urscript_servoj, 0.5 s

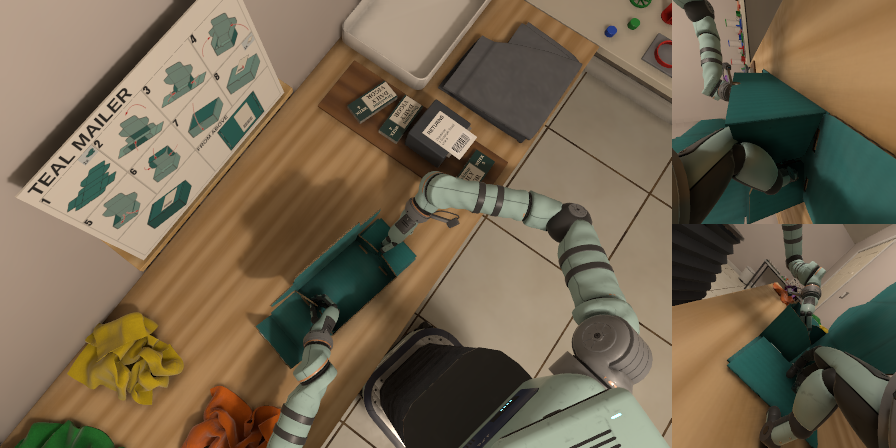R joints 46 50 -40 89 123 -72 -44, 491 -150 4, 0 21 -98, 2 98 21, 27, tips 13 11 91, 13 65 90, 5 37 62. L joints 43 52 -52 116 44 -46 -15, 504 95 22, 69 2 -73, -4 100 -1, 0, tips 11 -32 103, 17 -42 105, 2 -40 105. Torso joints 197. Base. Camera 429 102 1197, 16 -15 -98, -66 -75 0
servoj([0.7974, 0.8790, -0.7063, 1.5533, 2.1519, -1.2626, -0.7677]) # right
rq_move(169) # right
set_thumb([0.013, 0.011, 0.091]) # right
set_index([0.013, 0.065, 0.090]) # right
set_middle([0.005, 0.037, 0.062]) # right
servoj([0.7538, 0.9049, -0.9112, 2.0332, 0.7722, -0.8036, -0.2651]) # left
rq_move(255) # left
set_thumb([0.011, -0.032, 0.103]) # left
set_index([0.017, -0.042, 0.105]) # left
set_middle([0.002, -0.040, 0.105]) # left
set_torso([0.197])
set_base([0.000, 0.000, 0.0000])

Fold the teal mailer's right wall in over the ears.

servoj([0.8077, 0.8619, -0.7171, 1.5470, 2.1347, -1.2547, -0.7534]) # right
rq_move(158) # right
set_index([0.012, 0.070, 0.093]) # right
set_middle([0.005, 0.036, 0.062]) # right
servoj([0.7267, 0.8966, -0.9075, 2.0130, 0.7205, -0.7609, -0.2893]) # left
set_thumb([0.017, -0.062, 0.088]) # left
set_index([0.016, -0.022, 0.094]) # left
set_middle([0.005, -0.032, 0.099]) # left
set_torso([0.196])
set_base([0.000, 0.000, 0.0001])
